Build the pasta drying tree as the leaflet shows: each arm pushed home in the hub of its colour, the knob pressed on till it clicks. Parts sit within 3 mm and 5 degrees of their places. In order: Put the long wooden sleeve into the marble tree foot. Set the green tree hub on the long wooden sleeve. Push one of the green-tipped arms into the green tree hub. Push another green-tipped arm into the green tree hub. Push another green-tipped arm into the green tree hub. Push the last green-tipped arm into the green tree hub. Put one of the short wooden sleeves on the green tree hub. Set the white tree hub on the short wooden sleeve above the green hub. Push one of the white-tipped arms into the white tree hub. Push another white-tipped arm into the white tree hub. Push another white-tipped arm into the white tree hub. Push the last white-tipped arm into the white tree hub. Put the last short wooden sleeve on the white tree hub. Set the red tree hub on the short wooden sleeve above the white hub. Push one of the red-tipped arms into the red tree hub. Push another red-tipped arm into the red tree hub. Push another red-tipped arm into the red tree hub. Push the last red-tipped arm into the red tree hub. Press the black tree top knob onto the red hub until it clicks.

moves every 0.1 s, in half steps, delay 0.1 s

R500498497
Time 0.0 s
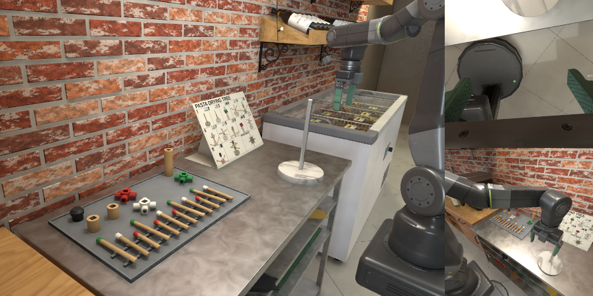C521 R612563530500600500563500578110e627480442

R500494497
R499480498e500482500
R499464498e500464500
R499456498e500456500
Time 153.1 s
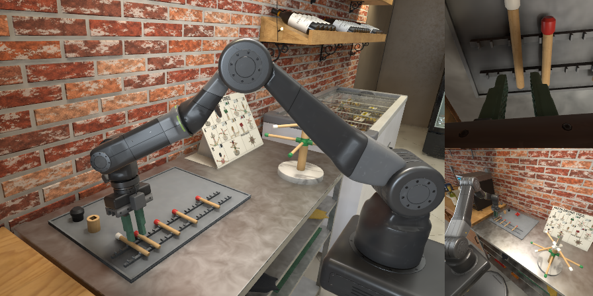C521 R453631423517598488559500581026e514518411

hold
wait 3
R504498505
hold
R504498502
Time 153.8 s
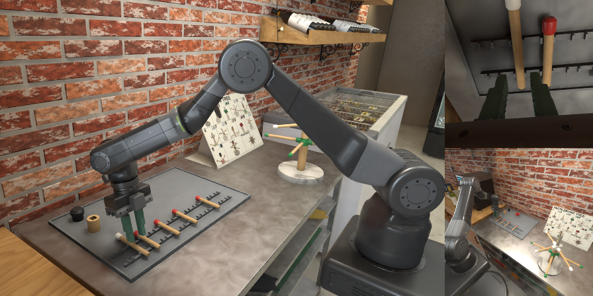C521 R453631424517598488559500581026e514518412

hold
hold
R503518500
R503538500
R503548500
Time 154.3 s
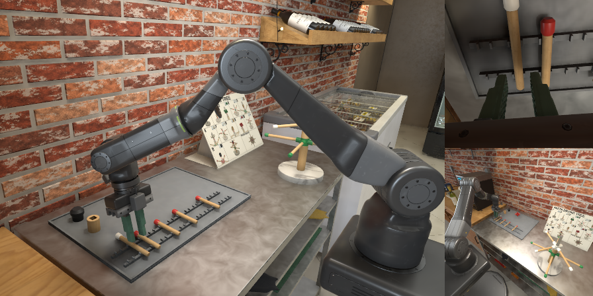C521 R453633424517598488559500581026e514518412

R503540500
R503522500
R503506500
hold
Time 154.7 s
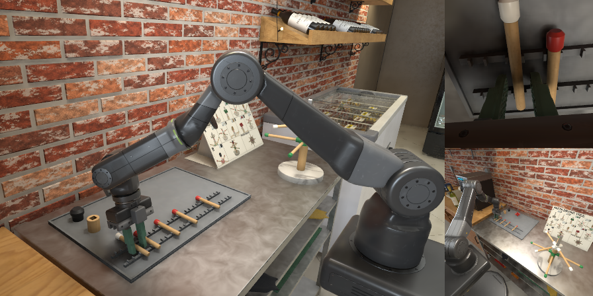C521 R453641424517598488559500581026e511523412

R503498500500500500474
hold
hold
hold
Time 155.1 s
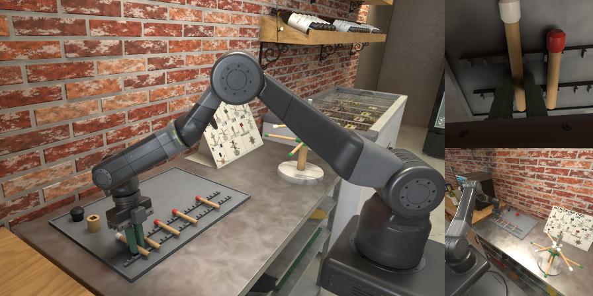C521 R453641424517598488559500581011e511523412

R503496500
R503484500
R503470500
R503460500
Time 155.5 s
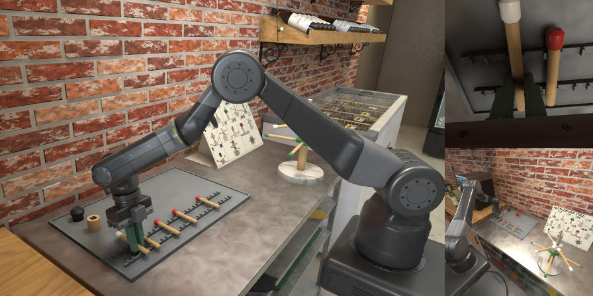C521 R453638424517598488559500581011e512521412

R502458499
R500466500
R503478500
hold
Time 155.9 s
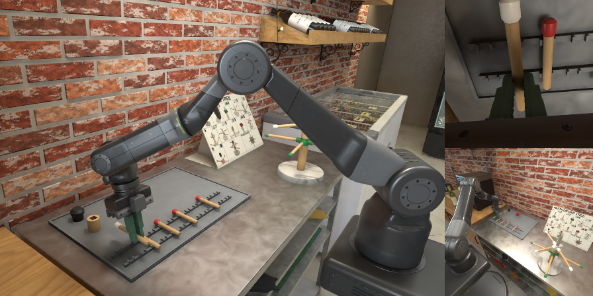C521 R453632424517598488559500581011e514518412

R503494500
hold
hold
R513490515
R526482533500502497500
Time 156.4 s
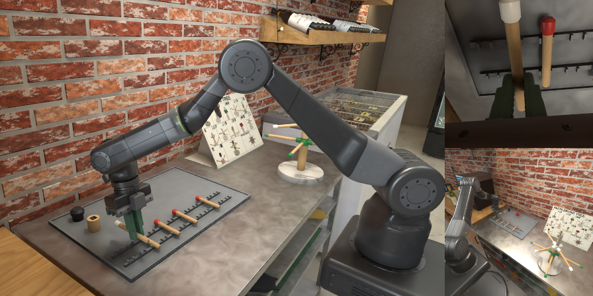C521 R453631424517598488559500581011e515517412

R542472558500504493500
R555470579501506487500
R565470593499510486500
R572474599499512486500
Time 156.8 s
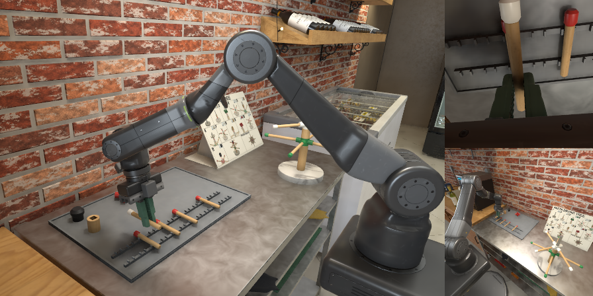C521 R461626435522597487561497579011e518513418

R574476602501512487500
R574478602502512489500
R574478602502512489500
R572478603500512490500
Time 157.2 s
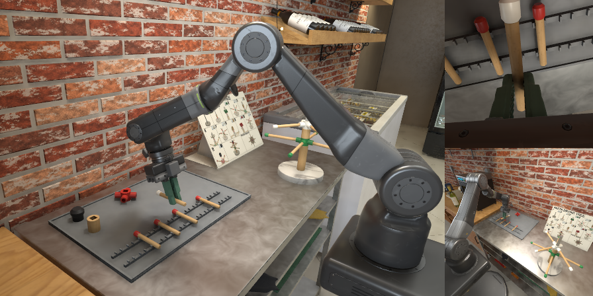C521 R478621460530594485568490573011e525508434

R572482603501514492500
R574482602503514493500
R574482602504514495500
R572480603502516496500
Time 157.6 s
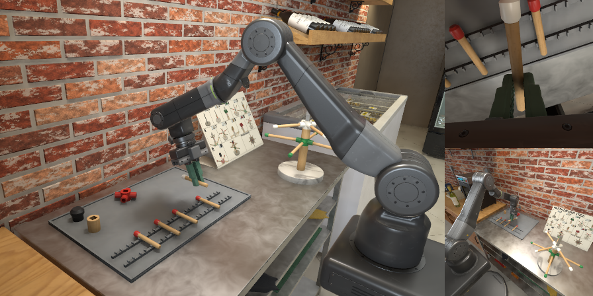C521 R493617482533592482575486565011e532507447

R571480602503516498500
R571482602506514498500
R571482602506514498500
R571484602506514501500
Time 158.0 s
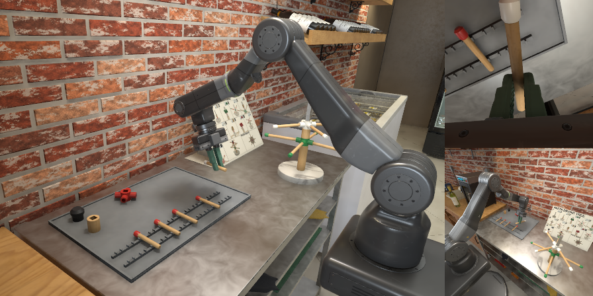C521 R506614501533592480581483557011e538506456

R571484602508514501500
R571482602510514500500
R571480602510512500500
R573482600511512502500
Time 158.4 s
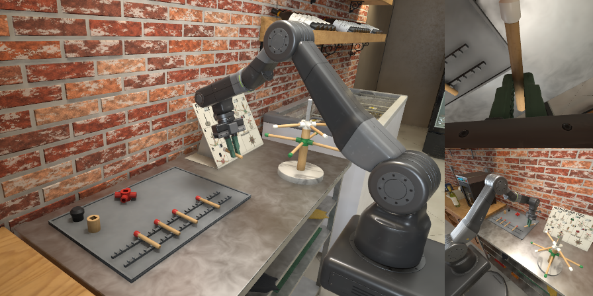C521 R523610527530594482587481546011e549508471

R574482599512512503500
R578480597512512503500
R579476596511512502500
R580474593513512501500
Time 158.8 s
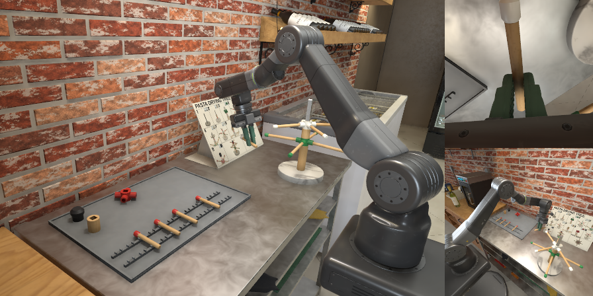C521 R537607546527595486591480537011e556510478

R583474588513512501500
R587472585512510499500
R592466582510510497500
R594466575509508496500
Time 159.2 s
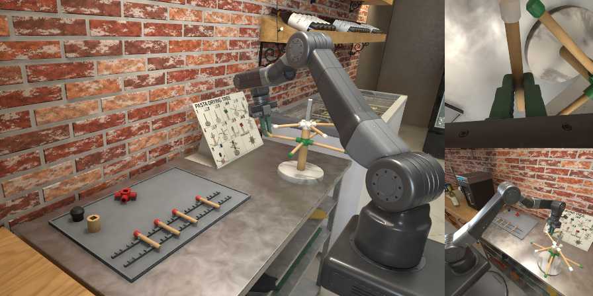C521 R555601566525596492594478527011e565514487

R596464561507506493500
R596464547502506489500
R584470528496504488500
R569476509492500486500
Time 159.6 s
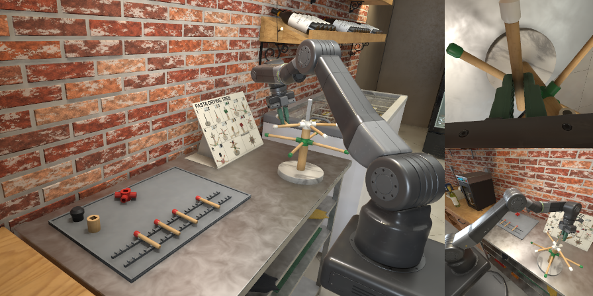C521 R576594580530595494594472521011e574519495

R545484497492498489500
R527488493494500492500
R513494493496500495500
hold
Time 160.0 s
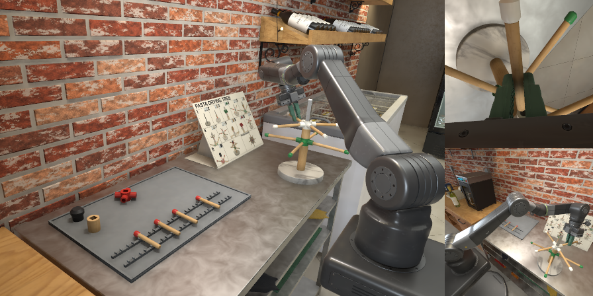C521 R586590581537592489591466523011e577522498

R500498497
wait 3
R499498496
R498498494
R498498494
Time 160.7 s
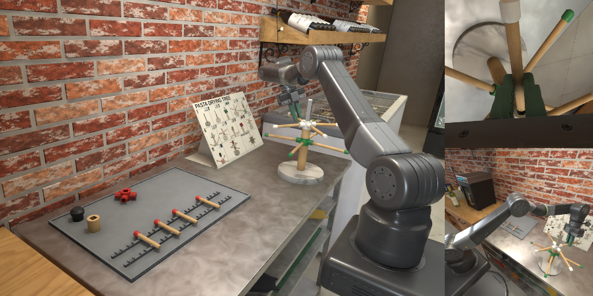C521 R587590581538592488591466523011e577522498

hold
hold
R505498489
R506498481
R507496475
